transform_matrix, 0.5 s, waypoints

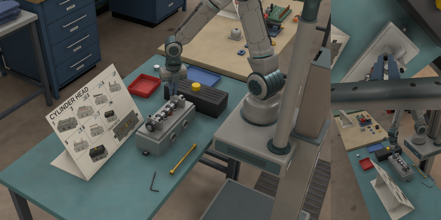R 433 106 160, -1 0 -100, -69 -72 0, 8. Camera -288 1296 1144, 43 -66 -61, -84 -54 0
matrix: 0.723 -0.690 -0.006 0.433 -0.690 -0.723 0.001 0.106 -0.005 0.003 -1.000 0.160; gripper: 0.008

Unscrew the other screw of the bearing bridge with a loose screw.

matrix: 0.996 0.092 0.001 0.437 0.092 -0.996 0.001 0.103 0.001 -0.001 -1.000 0.164; gripper: 0.000
